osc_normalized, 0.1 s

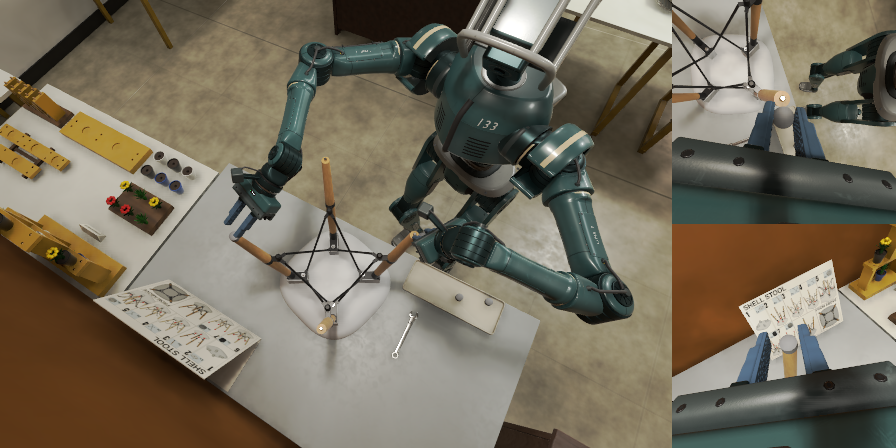R 732 -127 1213, 85 5 -52, 6 -100 1, 33. L 390 163 1202, -7 -49 -87, -99 12 1, 23. Base. Camera 702 325 2003, -19 -36 -91, -81 59 -6

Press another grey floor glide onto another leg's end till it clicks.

[0.000, 0.000, 0.000, 0.000, 0.000, 0.000, 0.40, 0.000, -0.017, -0.002, 0.000, 0.000, 0.000, 1.00, 0.000, 0.000, 0.000]
